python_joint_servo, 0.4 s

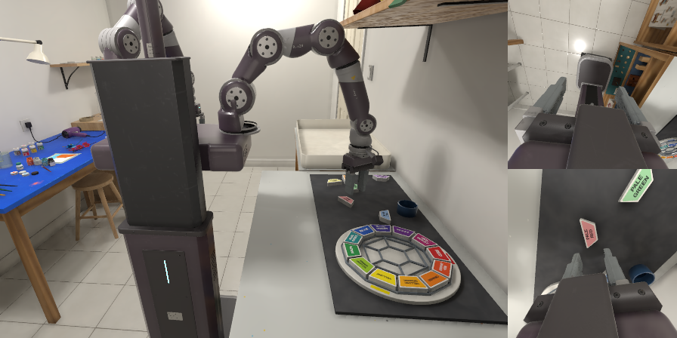R joints 87 34 37 88 -1 21 -119, 80 -567 900, -1 1 -100, 54 -84 -1, 43. L joints -22 13 24 118 0 25 22, 343 71 1022, 0 0 -100, 0 -100 0, 94. Torso joints 794. Base. Camera -816 -339 1342, 92 11 -38, 11 -99 -4
right.servo_j([1.515, 0.599, 0.649, 1.535, -0.015, 0.363, -2.069])
right.gripper.move(0.043)
left.servo_j([-0.391, 0.229, 0.423, 2.053, 0.000, 0.434, 0.391])
left.gripper.move(0.094)
torso.move(0.794)
base.move(0.000, 0.000, 0.000)

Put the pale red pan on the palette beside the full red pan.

right.servo_j([1.444, 0.607, 0.685, 1.555, 0.005, 0.297, -2.026])
left.servo_j([-0.391, 0.229, 0.423, 2.053, 0.003, 0.435, 0.388])
